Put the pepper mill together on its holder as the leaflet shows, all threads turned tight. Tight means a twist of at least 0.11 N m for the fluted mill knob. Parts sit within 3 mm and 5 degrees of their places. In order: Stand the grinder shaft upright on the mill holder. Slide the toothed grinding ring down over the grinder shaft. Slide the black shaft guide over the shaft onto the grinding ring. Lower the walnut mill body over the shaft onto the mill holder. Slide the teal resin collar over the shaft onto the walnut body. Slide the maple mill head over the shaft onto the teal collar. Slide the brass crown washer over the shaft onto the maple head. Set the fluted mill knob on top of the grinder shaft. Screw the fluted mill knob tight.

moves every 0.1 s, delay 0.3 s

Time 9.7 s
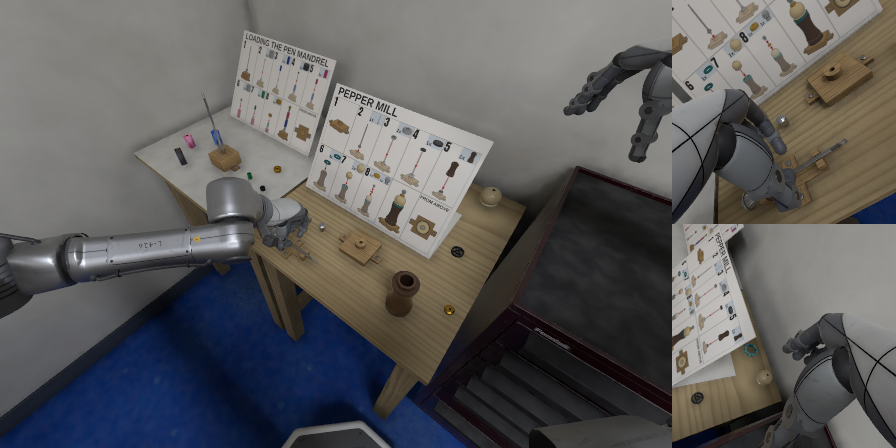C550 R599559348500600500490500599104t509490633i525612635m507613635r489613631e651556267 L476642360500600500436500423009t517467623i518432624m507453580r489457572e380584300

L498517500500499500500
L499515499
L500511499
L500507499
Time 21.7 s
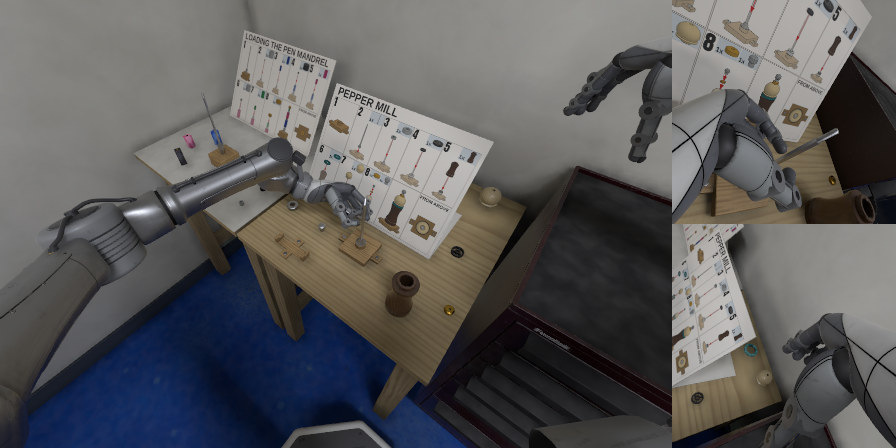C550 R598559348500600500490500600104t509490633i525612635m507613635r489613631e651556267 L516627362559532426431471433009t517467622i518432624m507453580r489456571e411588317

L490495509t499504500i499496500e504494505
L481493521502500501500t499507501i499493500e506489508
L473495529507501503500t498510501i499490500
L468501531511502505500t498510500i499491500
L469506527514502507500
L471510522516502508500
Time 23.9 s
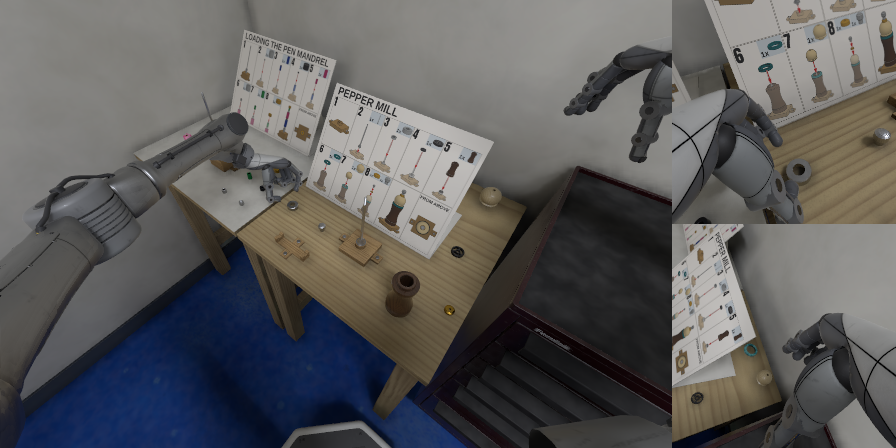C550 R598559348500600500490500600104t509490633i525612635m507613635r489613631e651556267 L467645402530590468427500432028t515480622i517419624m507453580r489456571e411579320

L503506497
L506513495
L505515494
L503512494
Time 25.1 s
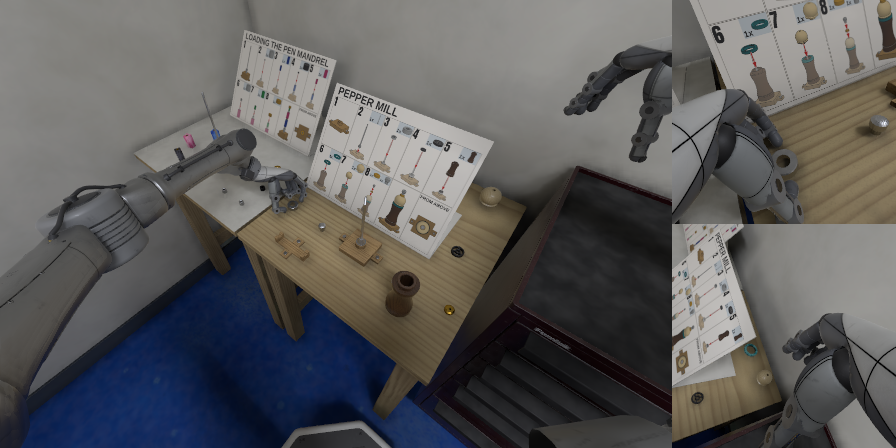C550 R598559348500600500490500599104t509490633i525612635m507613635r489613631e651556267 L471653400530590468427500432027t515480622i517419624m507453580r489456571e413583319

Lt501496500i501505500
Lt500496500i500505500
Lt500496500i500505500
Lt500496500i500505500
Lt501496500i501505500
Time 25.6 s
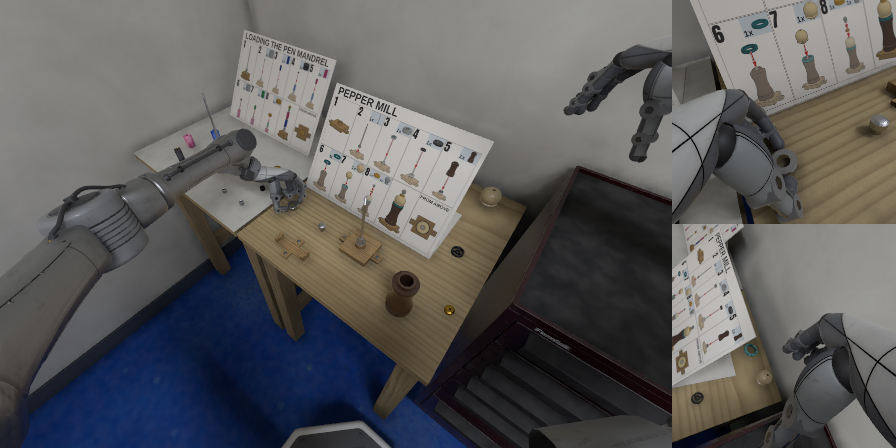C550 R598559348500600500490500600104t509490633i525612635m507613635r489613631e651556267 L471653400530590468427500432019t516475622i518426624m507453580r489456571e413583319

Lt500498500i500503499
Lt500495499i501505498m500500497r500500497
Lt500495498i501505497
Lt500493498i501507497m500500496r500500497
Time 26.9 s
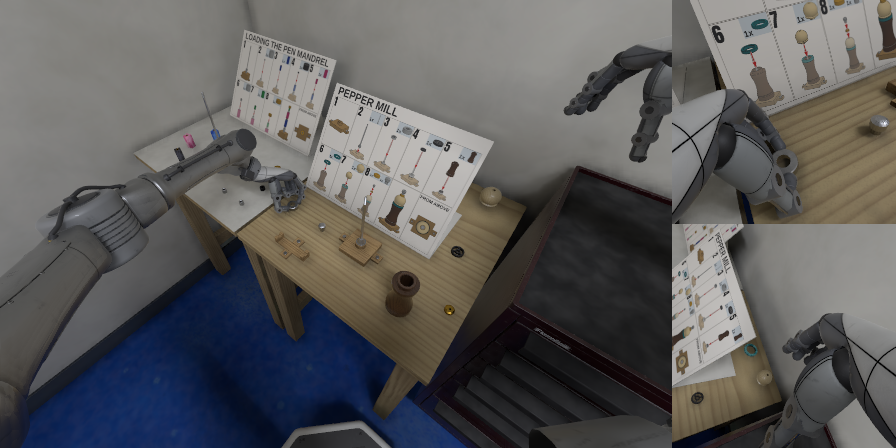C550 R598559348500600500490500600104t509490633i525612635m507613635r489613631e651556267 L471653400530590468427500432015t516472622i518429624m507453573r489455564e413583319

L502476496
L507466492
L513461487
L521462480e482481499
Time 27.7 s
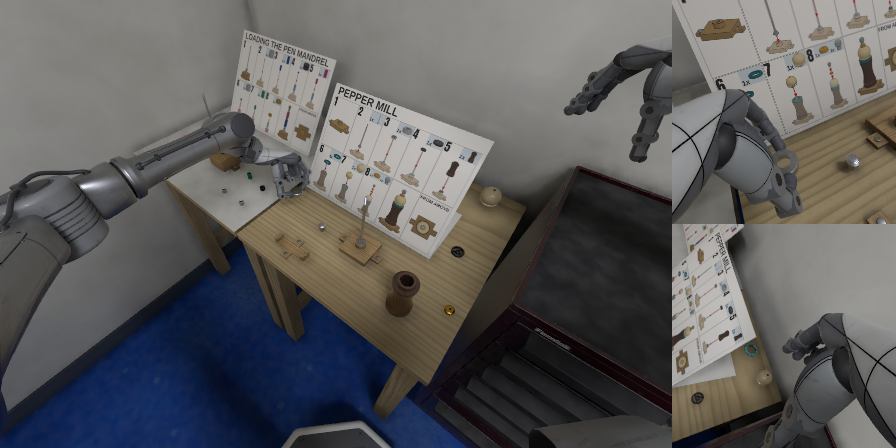C550 R598559348500600500490500599104t509490633i525612635m507613635r489613631e651556267 L479632393529590469427500431016t516472622i518429624m507452573r489455564e399572318

L534474472t500493498m500500497r500499497
L534471473t500494499m500499498
L532469474t500494499i501506498m500499498r500499498
L530467475e507482507
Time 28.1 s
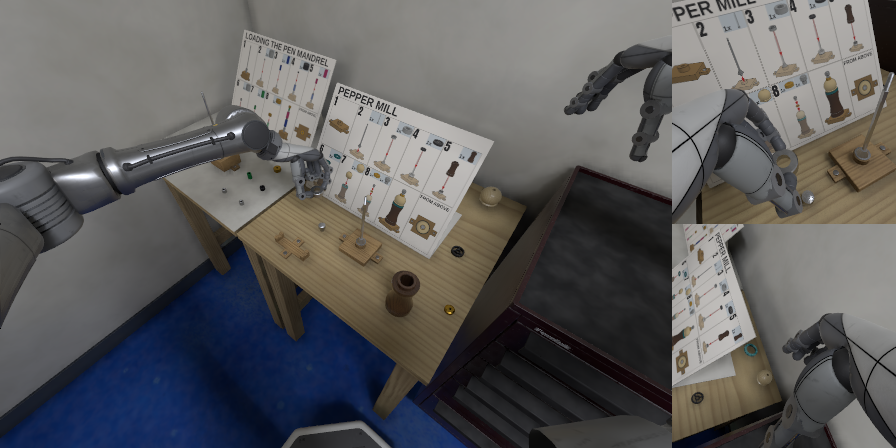C550 R598559348500600500490500599104t509490633i525612635m507613635r489613631e651556267 L494621380529590469427500431015t516472622i518429624m507452570r489454563e397567318

L527469476
L523472478
L519482482
L515496486
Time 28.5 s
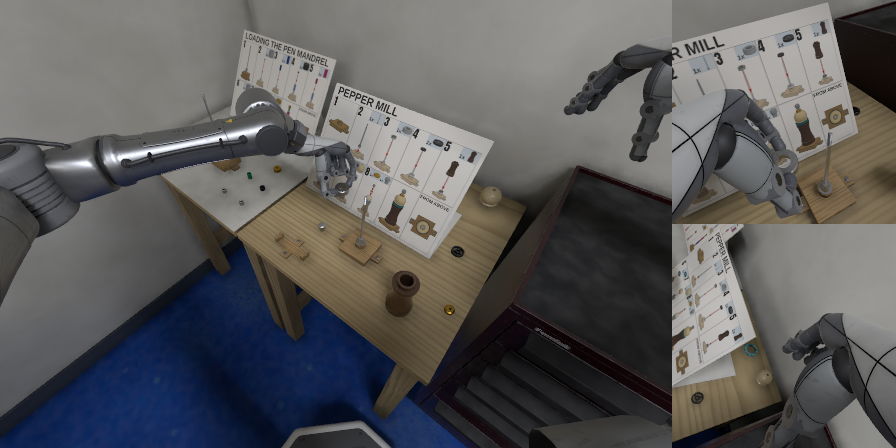C550 R598559348500600500490500599104t509490633i525612635m507613635r489613631e651556267 L508608370529590469427500431016t516472622i518430624m507451568r489453560e400560321

L509504490
L503503495t500495499i500504499r500500501
L500500498t500497499i500503499m500501502r500501502
Lm500501503r500501503
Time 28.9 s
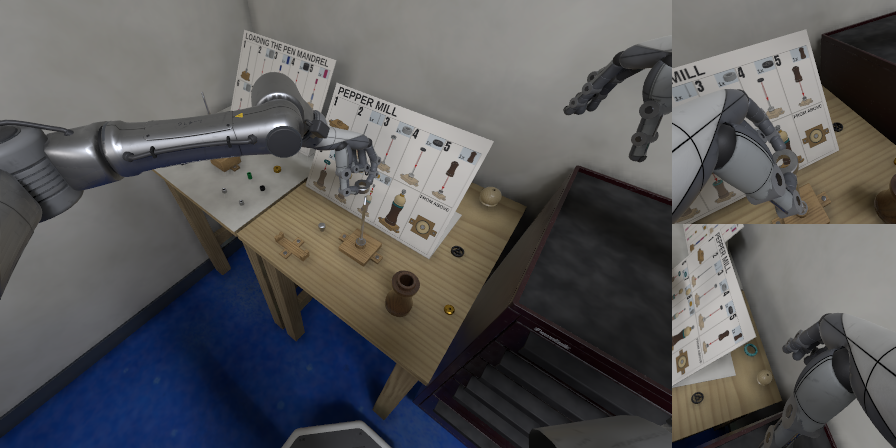C550 R598559348500600500490500599104t509490633i525612635m507613635r489613631e651556267 L516603363529590468427500432016t516472622i518430624m507451568r489453560e402560322

Lm500501504r500501503
L499505500
L500518501
L500528501
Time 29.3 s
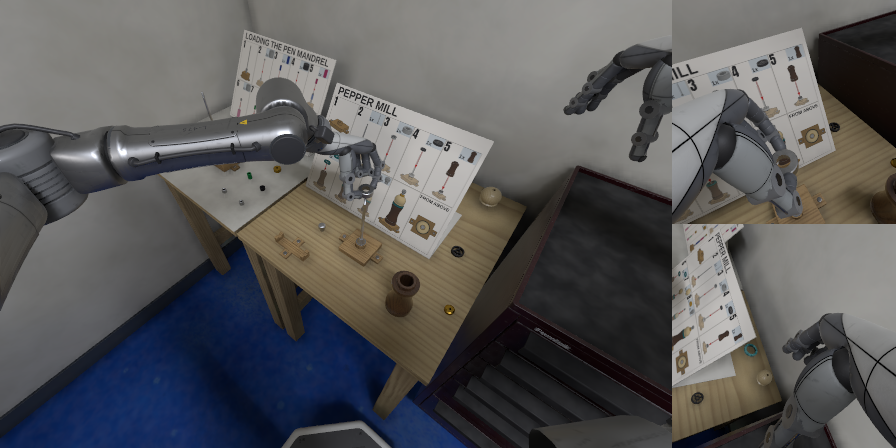C550 R598559348500600500490500600104t509490633i525612635m507613635r489613631e651556267 L517604362530590468427500432016t516472622i518429624m507452570r489454563e402560322

L499534500m500500501r500501501
L499536499
L499537498
L499536499e505520496
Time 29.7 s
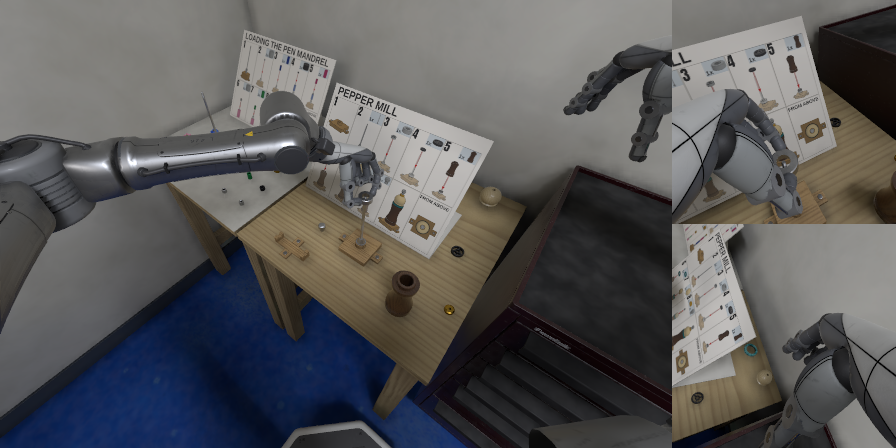C550 R598559348500600500490500599104t509490633i525612635m507613635r489613631e651556267 L517613363530590468427500432016t516472622i518429624m507452572r489455564e404567321

L499536498e506519496
L499535499e506520495
L499534499t501495499i501505498m500500499e507520495
L499528499m500500498r500499499e506516496
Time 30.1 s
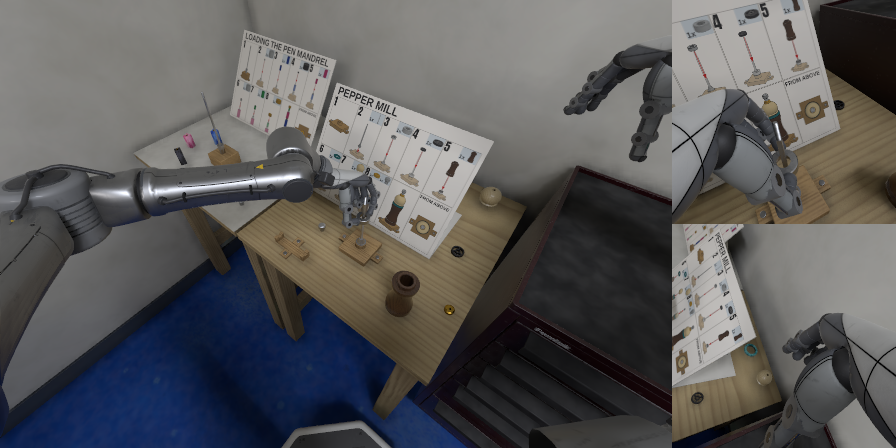C550 R598559348500600500490500600104t509490633i525612635m507613635r489613631e651556267 L517630363529590468427500432016t516472622i518429624m507452573r489455565e406576319

L499519499501499500500t501494499i501506498r500499498
L499510498i501505499m500500498
Lt500496499i500503499m500500499
Lm500500501r500500501
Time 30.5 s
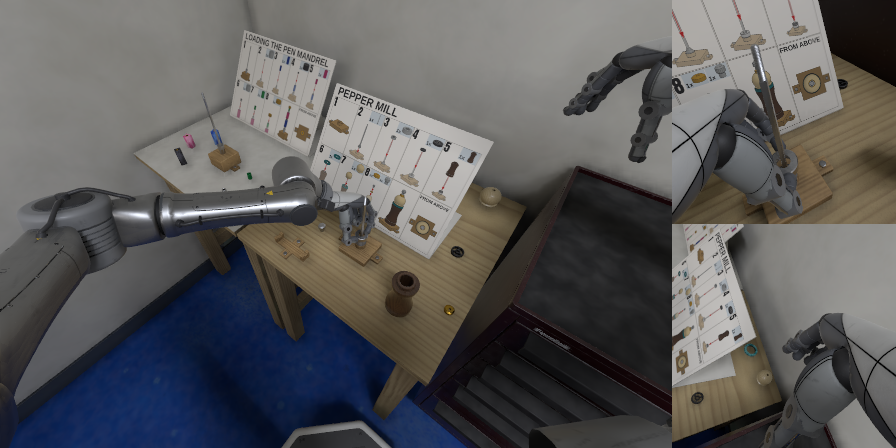C550 R598559348500600500490500599104t509490633i525612635m507613635r489613631e651556267 L517644363530590468427500432015t516472622i518429624m507452572r489455564e408583317

hold
Lm500500502r500501502
Lt500498500i500502500m500500501r500501500
Lt500500501i500501500m500500499r500500499
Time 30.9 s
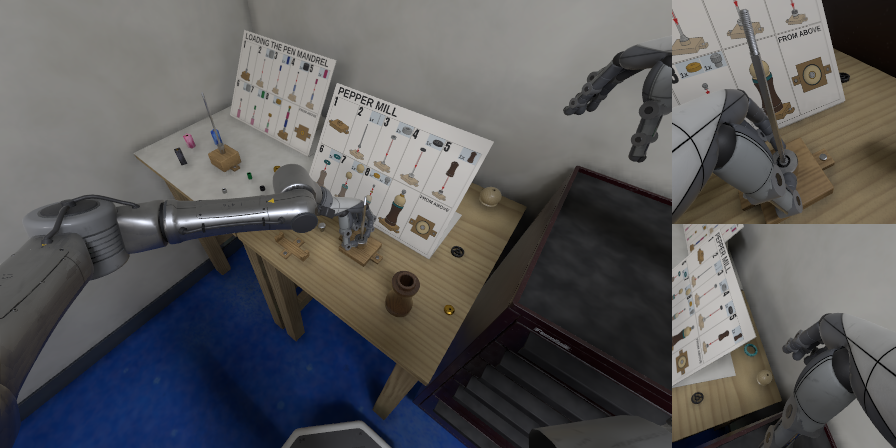C550 R598559348500600500490500599104t509490633i525612635m507613635r489613631e651556267 L517645363530590469427500431015t516472622i518429624m507452572r489455564e408584317

Lt500501500i500499500
hold
Lt500501499i500499499
Lt500501500i500499500
Lt499505500i499495500
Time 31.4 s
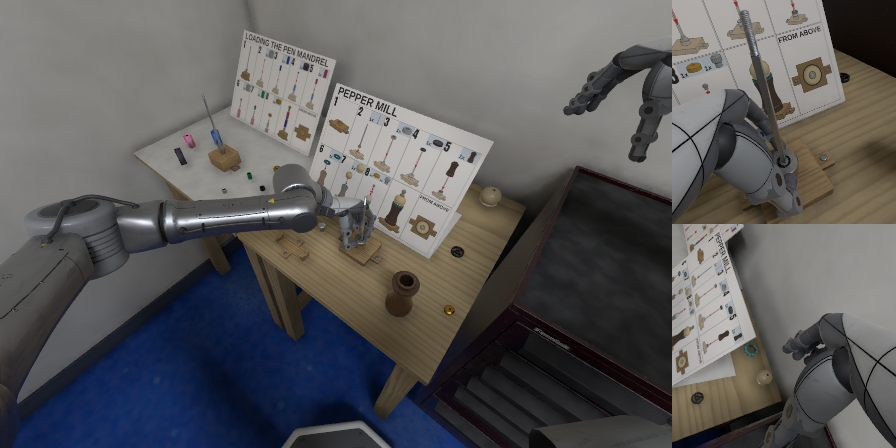C550 R598559348500600500490500599104t509490633i525612635m507613635r489613631e651556267 L517645363530590469427500431017t516473623i517428624m507452571r489455563e408584317

Lt499508500i499491500m500501504r500501504
Lt499506500i499493499m500500506r500501505
Lt500502500m500500507r500501506
Lm500500505r500501504
hold
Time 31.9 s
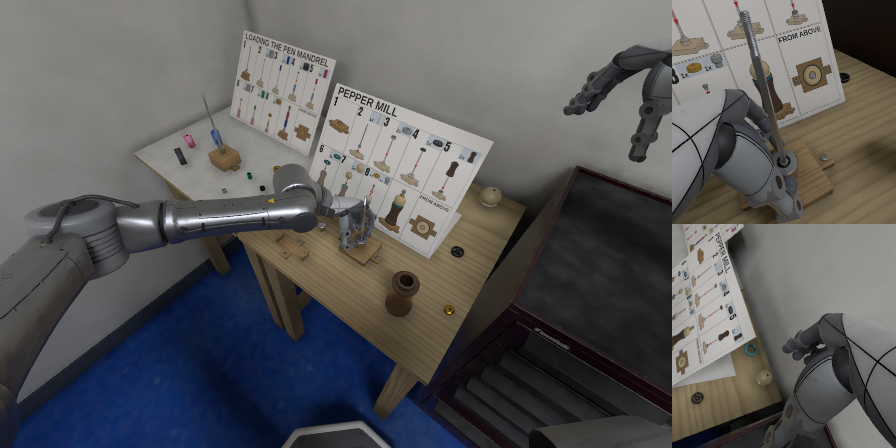C550 R598559348500600500490500599104t509490633i525612635m507613635r489613631e651556267 L517645363530590469427500431026t515479622i517421624m507453573r489455565e408584317

Lr500500502
Lm500500501r500500501
hold
hold
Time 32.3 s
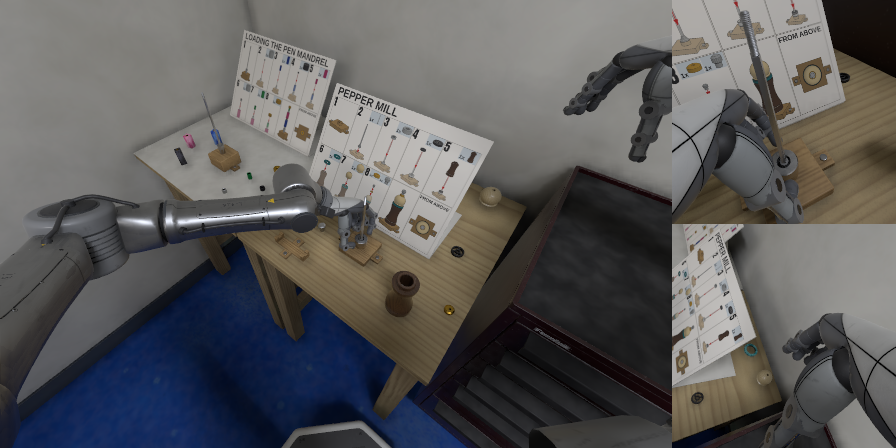C550 R598559348500600500490500599104t509490633i525612635m507613635r489613631e651556267 L517645363530590469427500431027t515479622i517419623m507453580r489457571e408584317

Rm500499500
Ri497500500m499484499r500491501
Ri494500500m498457486r499460495
Ri493500499m499441461r500434467
Ri494500499m501453449r500443446
Rm502478460r502471451
Rm501495481r501494473
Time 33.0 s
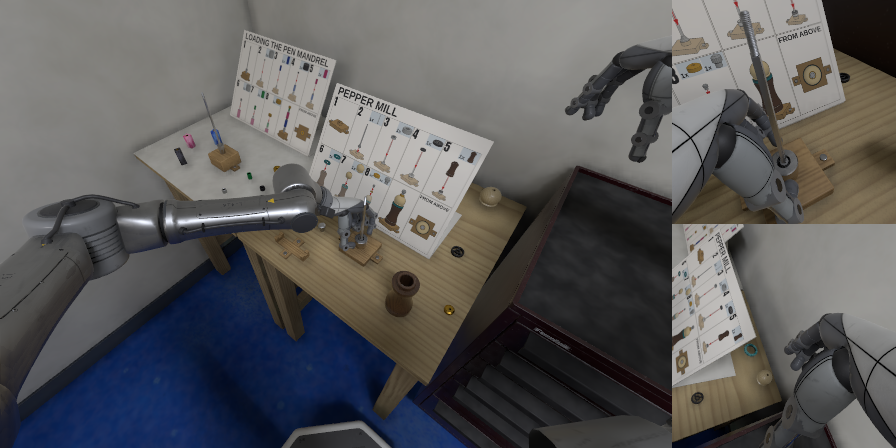C550 R598559348500600500490500600084t509490633i519612635m505569621r487571625e651556267 L517645363530590469427500431027t515479622i517419623m507453580r489457571e408584317

Rr501501490
Rr500501495
Rr500501497
hold
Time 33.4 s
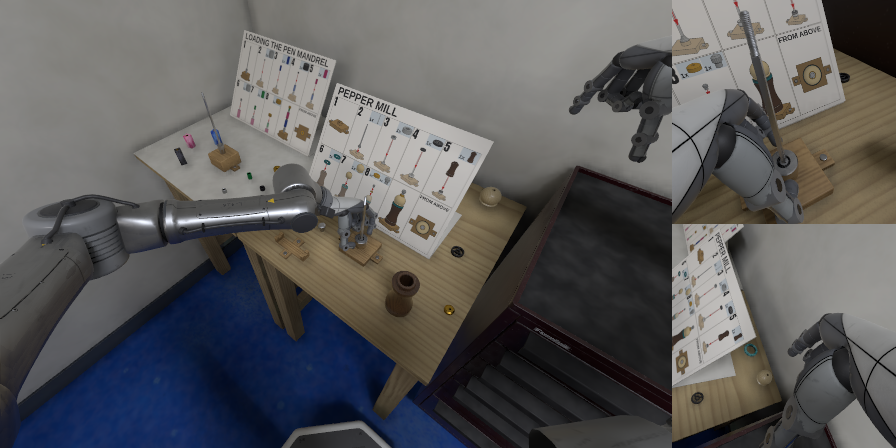C550 R598559348500600500490500600073t509490633i516612634m507547581r489543575e651556267 L517645363530590469427500431027t515479622i517419623m507453580r489457571e408584317

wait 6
R501486501503502500500t501505501i500492502 L493487501
R503472503506505501500t501508501i500488502 L484475501
R504460506509509501500t502510500i500486501 L472474490
R505454508511511501500t502510500i500488499 L462480477499501499500
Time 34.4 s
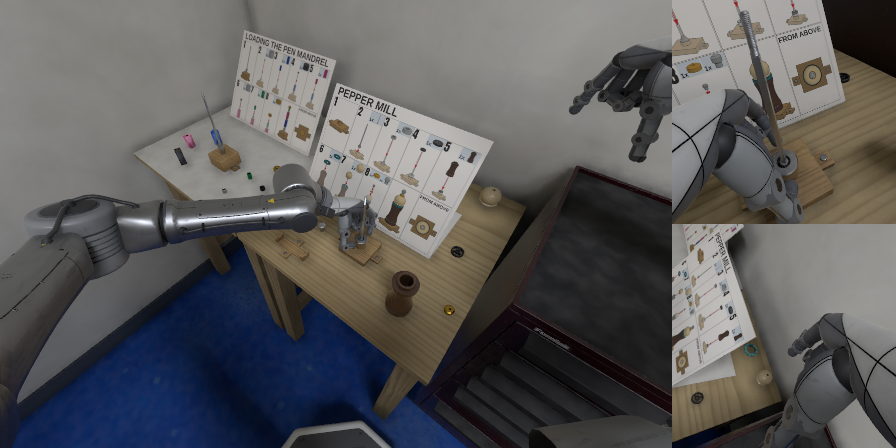C550 R598558348500600500490500600073t509490633i516612634m506547581r489544572e651555267 L516645363530590469427500431027t515479622i517419623m507453580r489457571e406583317

R505452508513512500500t502510499i500490495 L459490469
R506452509513512500500t502510496i500490492 L460500463498502499500
R506454510513512499500t502510493i500491490 L461506460e462496473
R507455511514512498500t503510490i500496495 L461507460
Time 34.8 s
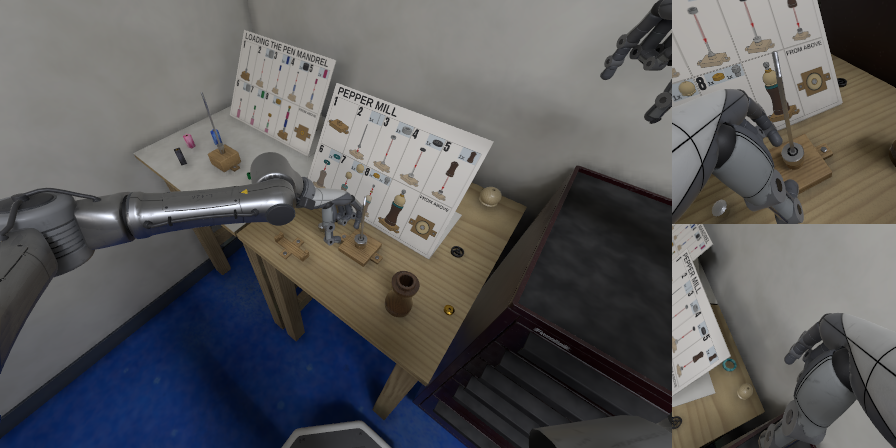C550 R601541352499599514504486599052t511502634i516595635m506547581r489544572e651545268 L503635357530590469427501431027t515479622i517419623m507453580r489457571e390578311

R506455510514512498500t502507493i500496496 L461506461498501499500
R505455510513512497500t501504496i500497498 L460504462
R506455509513512497500t500502498 L459503462498501499500
R506455508514512496500e475428461 L458503462498501499500
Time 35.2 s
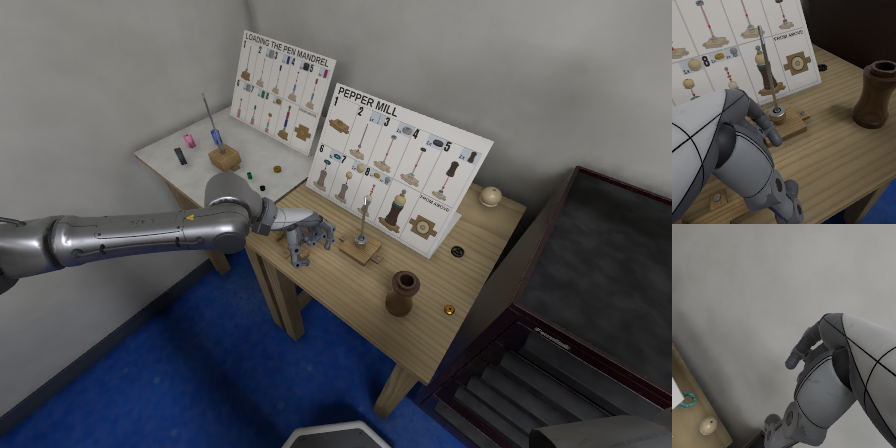C550 R605520358505594533522466592034t514516625i516585625m506547581r489544572e650528265 L486637341531590468426501432027t515479622i517419623m507453580r489457571e373577297

R505455509514512495500t500502499 L458502463498501499500
R504458512513511495500t500502502i501496499m500500499r500500499 L460501466498501499500
R504460513512510495500t500501500i500499500 L467501473498501499500
R505463512511510495500t500502500i500498500 L475501480
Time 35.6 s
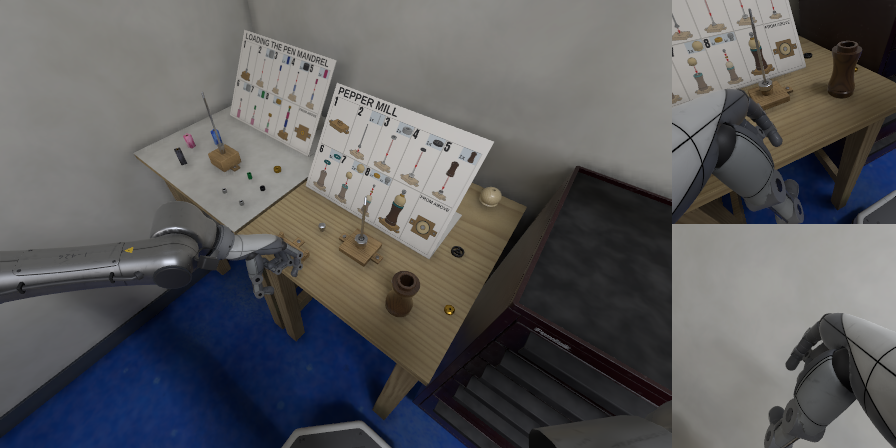C549 R609500364518586548536449578030t514518622i516582623m506547581r489544572e639498251 L469639326532589466426501433027t515479622i517419623m507453580r489457571e359571280

R504469509510508495500t500500499i499502501 L486500488
R502477506508506496500
R502488503
R502496500501501499500
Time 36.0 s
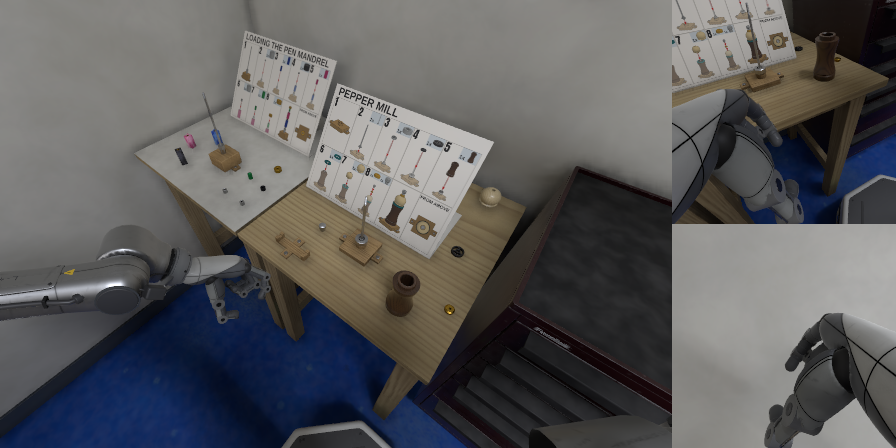C549 R611483370533575557542434562027t515520623i517580623m506547580r489544571e628483249 L456639315533588465426501433027t515479622i517419623m507453580r489457571e352563270

hold
hold
hold
hold
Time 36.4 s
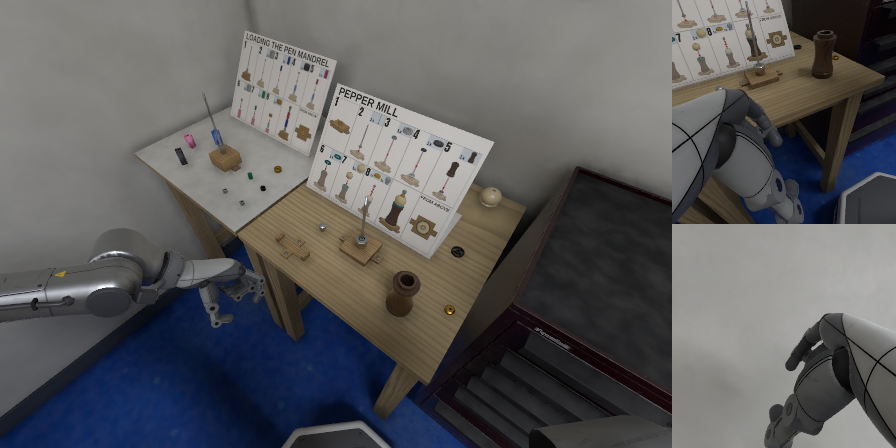C550 R612478371537571559543430557028t515520622i516581624m506547580r489544571e626481250 L455639315532588464425500433027t515479622i517419623m507453580r489457571e352563270

R500499498
R500499497 L501500499
hold
hold
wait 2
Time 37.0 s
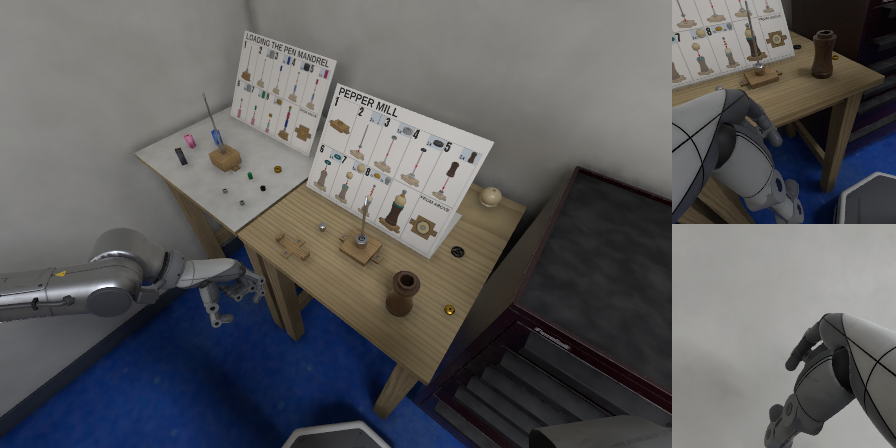C550 R612478371537571559543430557028t515520622i516581624m506547580r489544571e626482250 L456639315532588464425500434027t515479622i517419623m507453580r489457571e352563270

R500498499501499499500
R501497500501498497500
R501497501501496494500
R501496503501494491500e504505499
R500495505502491488500e506507499
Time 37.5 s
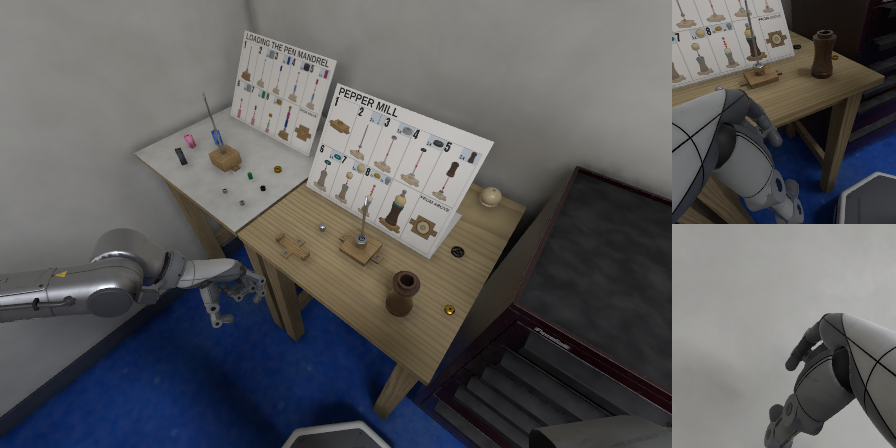C549 R612478371538570560540429557028t515520622i516581624m506547580r489544571e627482250 L456639315532588464425500434027t515479622i517419623m507453580r489457571e352563270

R498494506502489485500e510510500
R496496506502487481500e512513501
R494498507502485477500e514516501
R490501507502484473500e515519502
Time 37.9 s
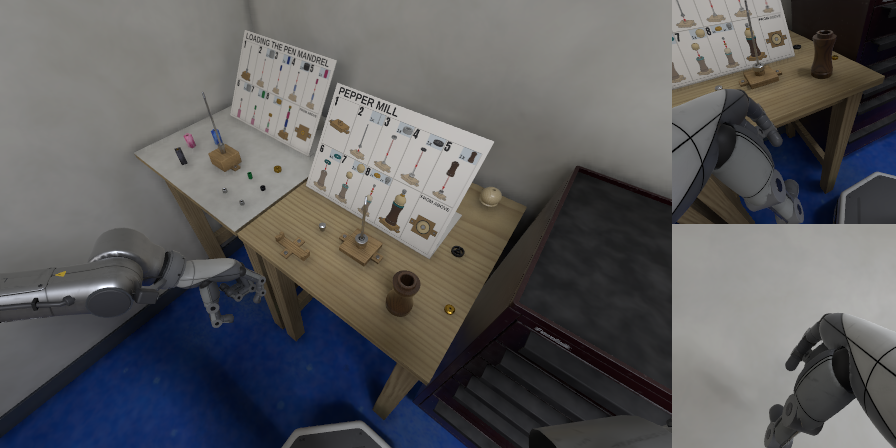C549 R612475374542562567519422560028t515520622i516581624m506547580r489544571e630485249 L456639315532588464425500434027t515479622i517419623m507453580r489457571e352563270

R484507506502483469500e516521503
R478513505502481465500e517524505
R472521504502479462500e518526507
R466530502502478458500e518528509
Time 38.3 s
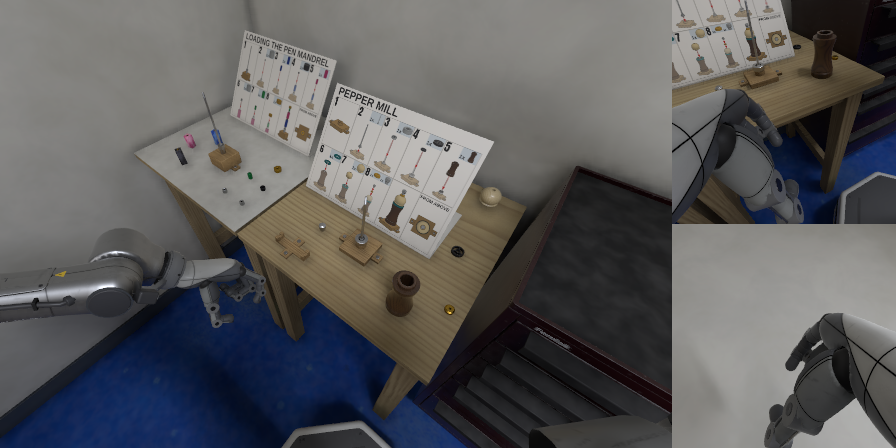C549 R607475378547542578473423558028t515520622i516581624m506547580r489544571e636493249 L455639315532588464425500434027t515479622i517419623m507453580r489457571e352563270

R460540499503477455500e517530511
R456552496503476453500e515532514
R452563492504474450500e514533516
R450573487505472448500
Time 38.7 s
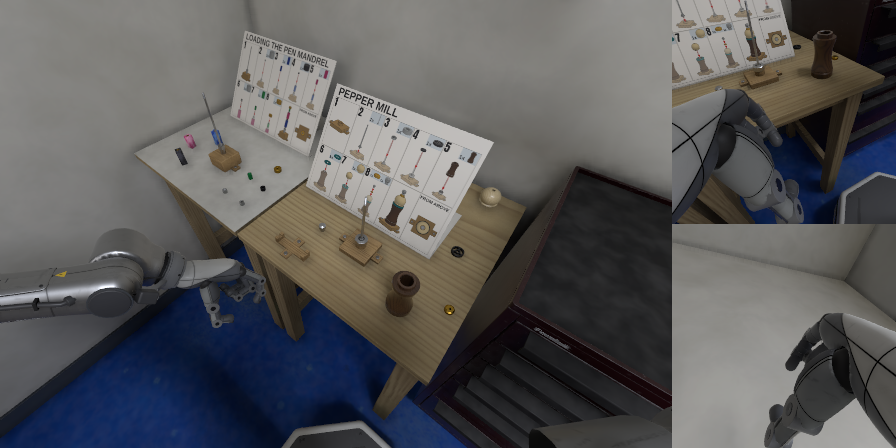C549 R592487380537511592417458538028t515520622i516581624m506547580r489544571e643504252 L455639315532588464425500434027t515479622i517419623m507453580r489457571e352563270

R453583483505471447500
R456592478505469446500
R462597473506467446500e504529525
R470600471507466446500e501526527
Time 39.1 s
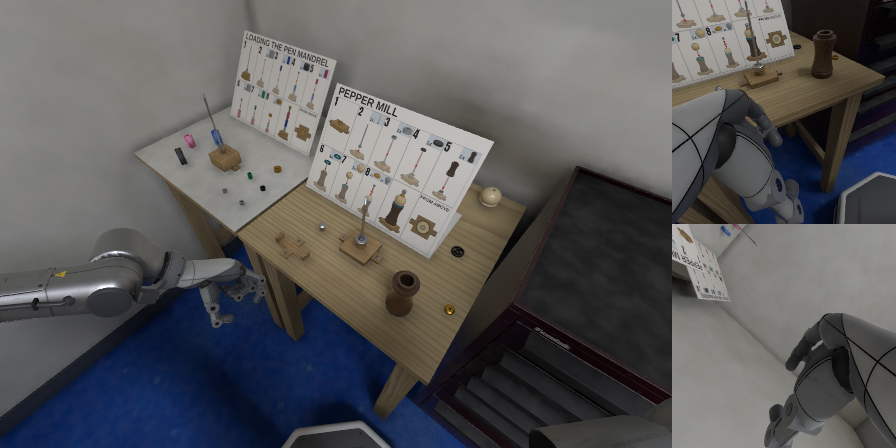C550 R569517376497489599405532500028t515520622i516581624m506547580r489544571e648517260 L455639315532588464425500434027t515479622i517419623m507453580r489457571e352563270

R480598470507466447500e499527529
R490595471506466448500e497526531
R501589474505466450500e494522532
R510580479505467452500e491521533
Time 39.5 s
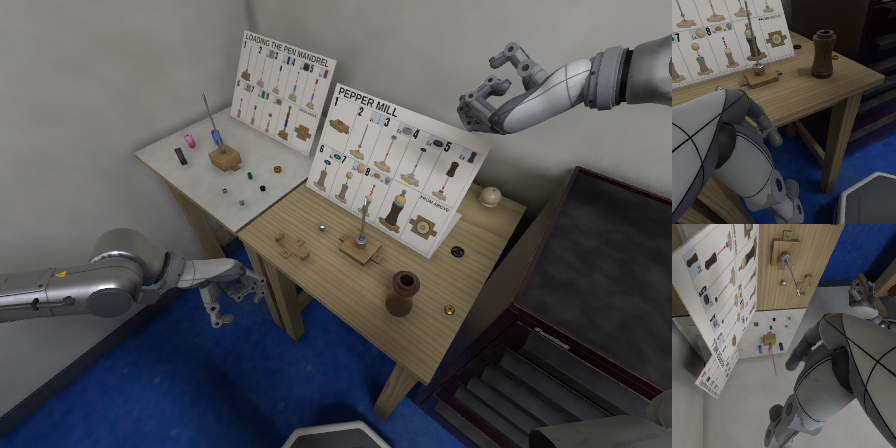C550 R553561364444503583466591475028t515520622i516581624m506547580r489544571e649529270 L455639315532588464425500434027t515479622i517419623m507453580r489457571e352563270

R516570484505469453500e489520534
R521559489505471455500e489517532
R525548495504474458500e487514531
R526537500504477461500e487511529
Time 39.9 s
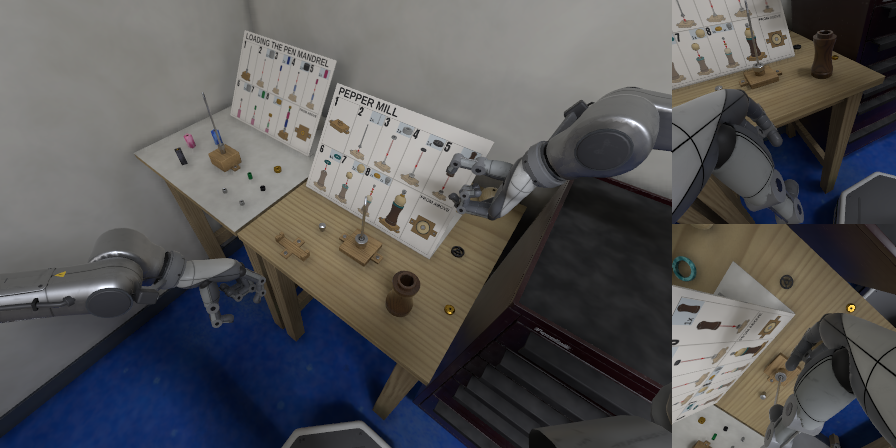C550 R556600353427546551546588488028t515520622i516581624m506547580r489544571e647537281 L455639314532588464425500434027t515479622i517419623m507453580r489457571e352563270

R525527503504480464500
R523518506504483468500
R520511507504486471500
R516506508504489475500
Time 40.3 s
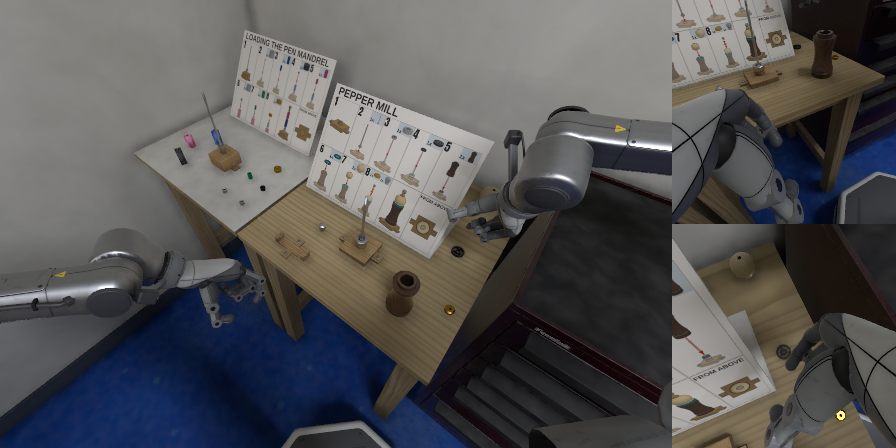C550 R568619352449581531586547519028t515520622i516581624m506547580r489544571e642542292 L456639314532588464425500434027t515479622i517419623m507453580r489457571e352563270

R513503508504491480500e489502517
R510501506503494484500
R506499504502496489500
R503499502501498493500
